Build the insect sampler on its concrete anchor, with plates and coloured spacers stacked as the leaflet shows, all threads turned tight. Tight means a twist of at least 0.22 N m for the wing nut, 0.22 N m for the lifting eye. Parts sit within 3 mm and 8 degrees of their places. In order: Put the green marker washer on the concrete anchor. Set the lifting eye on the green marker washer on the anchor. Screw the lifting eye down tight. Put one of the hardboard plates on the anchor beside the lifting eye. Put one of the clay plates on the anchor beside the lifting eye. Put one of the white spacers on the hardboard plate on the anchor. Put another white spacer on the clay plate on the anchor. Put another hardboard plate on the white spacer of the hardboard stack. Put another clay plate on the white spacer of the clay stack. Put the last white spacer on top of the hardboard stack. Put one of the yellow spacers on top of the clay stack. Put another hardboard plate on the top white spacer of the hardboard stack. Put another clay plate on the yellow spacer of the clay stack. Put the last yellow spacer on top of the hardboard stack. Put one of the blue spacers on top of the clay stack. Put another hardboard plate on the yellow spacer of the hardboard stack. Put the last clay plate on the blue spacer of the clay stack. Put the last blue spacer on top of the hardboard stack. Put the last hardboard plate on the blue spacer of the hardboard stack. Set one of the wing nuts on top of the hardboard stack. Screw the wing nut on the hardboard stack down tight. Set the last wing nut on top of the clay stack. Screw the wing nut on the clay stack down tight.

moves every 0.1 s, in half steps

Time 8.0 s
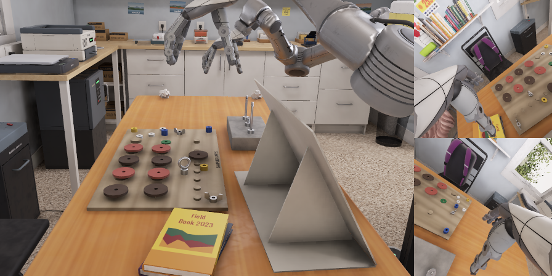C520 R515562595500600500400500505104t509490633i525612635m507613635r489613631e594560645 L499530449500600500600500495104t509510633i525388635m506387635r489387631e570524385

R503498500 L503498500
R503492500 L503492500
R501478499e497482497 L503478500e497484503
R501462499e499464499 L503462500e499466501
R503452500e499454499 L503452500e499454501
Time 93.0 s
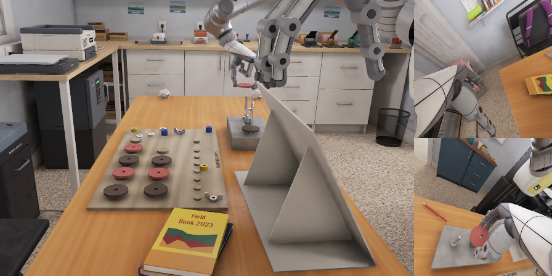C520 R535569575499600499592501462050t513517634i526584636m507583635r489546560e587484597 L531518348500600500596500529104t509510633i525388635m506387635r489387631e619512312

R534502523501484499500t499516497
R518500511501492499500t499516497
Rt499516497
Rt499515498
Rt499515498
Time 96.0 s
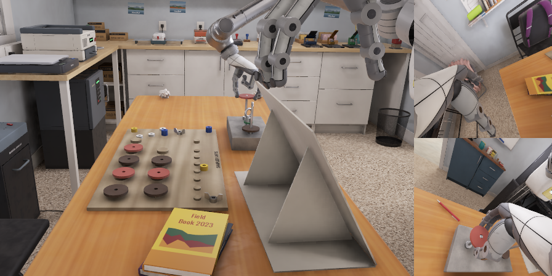C520 R537582583500600500595500469050t513517634i526584636m507583636r489546560e585488597 L531518348500600500596500529104t509510633i525388635m506387635r489387631e619512312

R501534499t498516497
R501546499t498516497
R501556499t497516497
R503554500t497516497e476524492
R504544499t497516498e479518492
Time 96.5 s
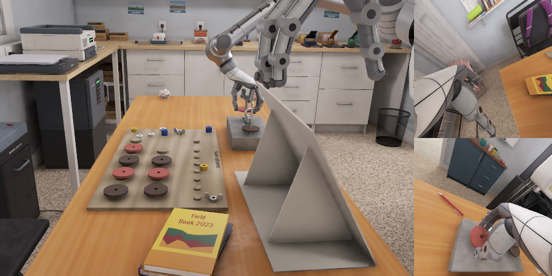C520 R537595583500600500595499469050t513517634i526584636m507583636r489546560e580494596 L531518348500600500596500529104t509510633i525388635m506387635r489387631e619512312

R501526499t497516498
R501514499t498512498i500494499m500494498
R503504500t499504500i500498500m500498500
Rt500500499i500501500m500501500
Rt500499500
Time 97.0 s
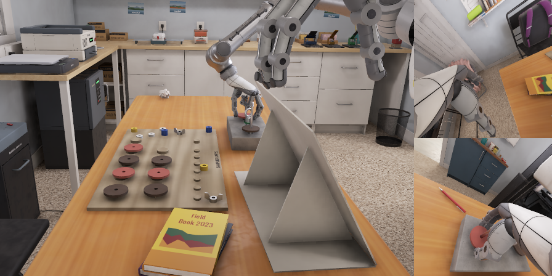C520 R536599583500600500595500469052t513516634i526584636m507584636r489546560e578495595 L531518348500600500596500529104t509510633i525388635m506387635r489387631e619512312

Ri500501500m500501500
Rt500499500i500501500m500501500
Rt500498500i500503500m500503500
Rt499496500i500505500m500505500r500499503
Rt500497500r500498506
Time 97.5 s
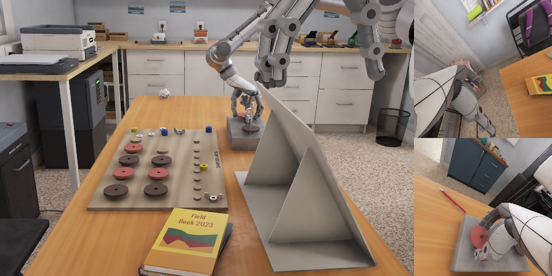C520 R537599583500600500595500469058t512513634i526588636m507588636r489546561e578495596 L531518348500600500596500529104t509510633i525388635m506387635r489387631e619512312

Rt500499500r500498508
R503496497r500498507
R503482497r500499505
R501464499
R503438500i499500500
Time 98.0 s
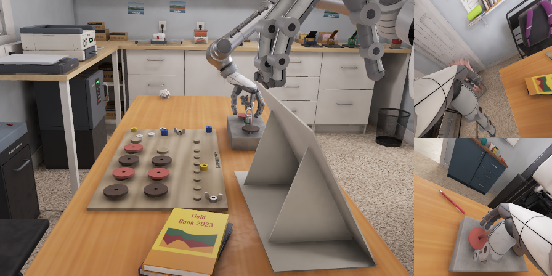C520 R537596583500600500595500469062t512512634i526590636m507590636r489543570e580494596 L531518348500600500596500529104t509510633i525388635m506387635r489387631e619512312

R501420499r500500501
R501412499
R501418499
R501436499
R501458499
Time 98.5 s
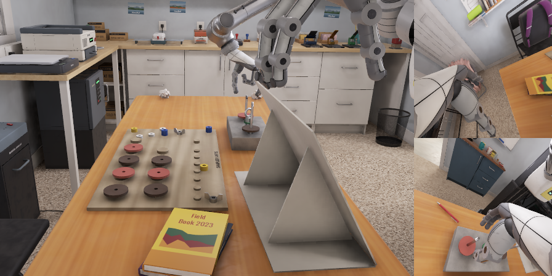C520 R537576583499600500595501469062t512512634i525590636m507590636r489543571e586485598 L531518348500600500596500529104t509510633i525388635m506387635r489387631e619512312

R501480499
hold
hold
hold
Rt499498501i499503501m499495498
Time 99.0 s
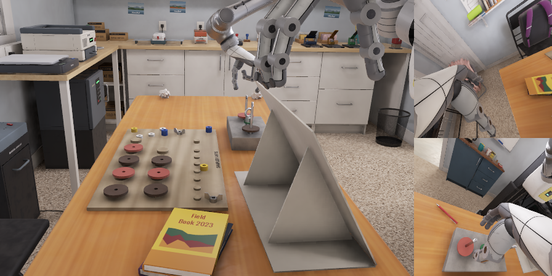C520 R536574583500600500595500469062t512512634i525590636m507590636r489543571e587485598 L531518348500600500596500529104t509510633i525388635m506387635r489387631e619512312

Rt499491501i497510501m498480488
Rt497484501i494517500m499465470
Rt497482499i493517498m501465457
Rt498487498m502479460
Ri497504498
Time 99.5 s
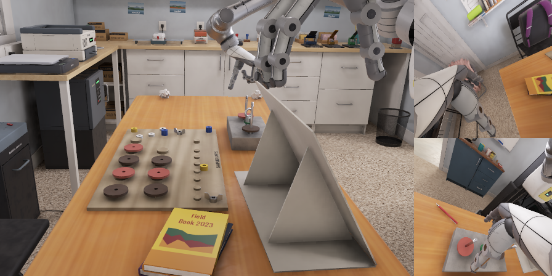C520 R536574583500600500595500469071t509491634i517611635m507547586r489543571e587485598 L531518348500600500596500529104t509510633i525388635m506387635r489387631e619512312

hold
Rm500500496
Ri500501500
hold
hold
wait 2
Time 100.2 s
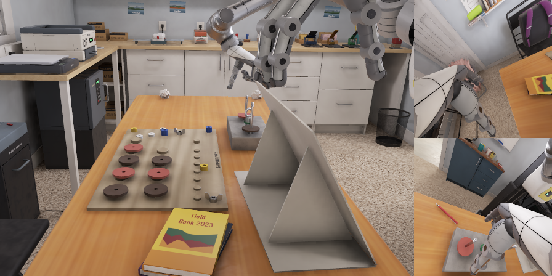C520 R536574583500600500595500469073t509490633i517612634m506547580r489543571e587485598 L531518348500600500596500529104t509510633i525388635m506387635r489387631e619512312

hold
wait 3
R499482499500504500500
R490468498500510500500t501504501i500494501
R473466498501524499500t501507501i500491501
R455474495501540499500t502509501i500489501
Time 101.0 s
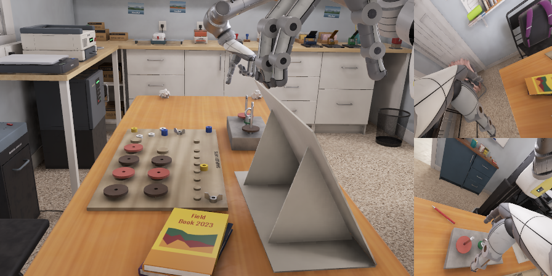C520 R533569583501600501590500457064t510495634i517604635m506547580r489543571e586484597 L531518348500600500596500529104t509510633i525388635m506387635r489387631e619512312

R441484495504552499500t502510500i500490500
R436492496504556499500t502509500i500490498
R436494496503558497500t502509497i500489494
R436494496501558499500t502509494i500490491
R438496495503558500500t503510491i500490490e462514483
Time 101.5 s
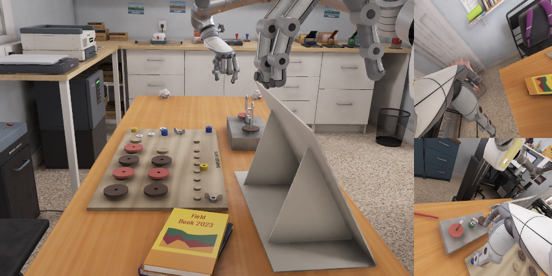C520 R515567582504600502558499418039t513511630i517586628m506547580r489543571e577490594 L531518348500600500596500529104t509510633i525388635m506387635r489387631e619512312

R436500496504558499500t502510491i500491494e464510479
R436504496503558497500t502510494i500491498
R435510495501556499500t502509497i500497500
R436516496501556499500t501507499i500496500
R436520496501558499500i501496500
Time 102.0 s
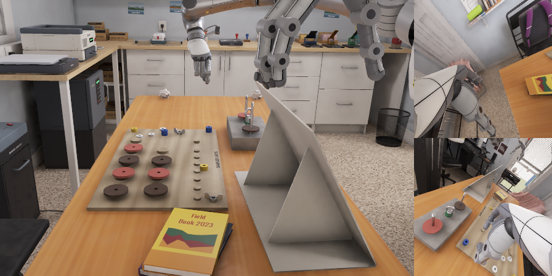C520 R498570581509600501510500400021t515525622i517577624m506547580r489543571e569494589 L531518348500600500596500529104t509510633i525388635m506387635r489387631e619512312

R435526497501558499500t499498501i500498499
R436534496501558499500t499496500i501495498m500500499r500500499
R438542498500558500500t500501500i500499500m500500501r500501500
R436546499500558500500t500503499i500499500
R435550497500558500500t500507498i500497499m500500499r500500499
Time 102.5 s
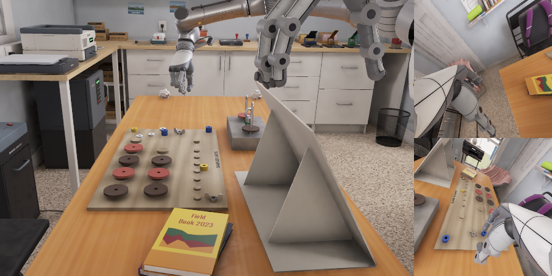C520 R481580580512599495458500409019t516525622i518573623m506547580r489544571e561502584 L531518348500600500596500529104t509510633i525388635m506387635r489387631e619512312

R436552496499558499500t501510498i501492498m500500496r500500497e478548482
R438552498499558499500t500500501i500501500m501500500r500499500
R439552499500558500500t500498501m500500502
R443554498501552501500r500500502
R455554498501542501500i500502501
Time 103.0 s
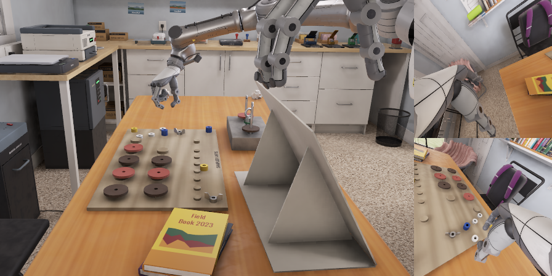C520 R465594579510599487420501440016t516528622i518574623m507547580r489543571e555512578 L531518348500600500596500529104t509510633i525388635m506387635r489387631e619512312

R473546498500526503500
R490534498500512503500
R500518500501504501500
hold
hold
